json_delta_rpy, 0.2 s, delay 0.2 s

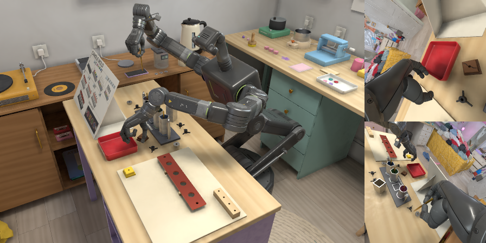R 494 -233 267, -8 11 -99, 82 58 0, 0, tips 17 36 106, 20 52 108, 6 44 67, -10 42 59, -21 41 54. L 688 147 84, 11 19 -98, -85 52 0, 45, tips 15 -17 124, 24 -77 125, 6 -76 125, -10 -40 66, -22 -40 59. Base. Camera 1010 1127 878, -40 -72 -57, -88 48 0

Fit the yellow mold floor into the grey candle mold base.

{"right": {"position": {"x": 0.4, "y": 0.3, "z": -0.1}}, "left": {"position": {"x": 24.5, "y": 32.5, "z": -10.2}, "rotation": {"roll": 0.1, "pitch": -0.1, "yaw": 10.6}, "grip": 0.47}}
